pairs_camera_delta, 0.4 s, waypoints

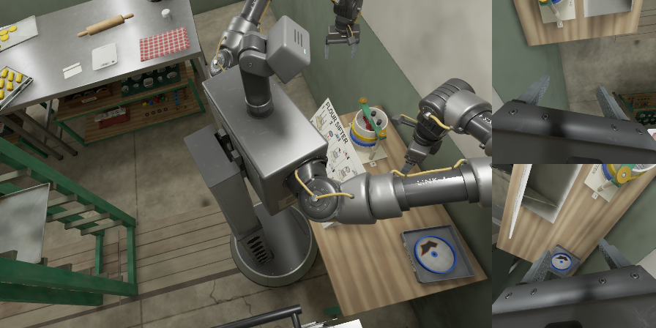R 512 -18 887, 15 47 87, 52 -78 33, 90. L 376 -437 1136, 15 46 87, -98 -3 19, 89. Base. Camera 1154, -15 -47 -87

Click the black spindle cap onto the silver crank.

done
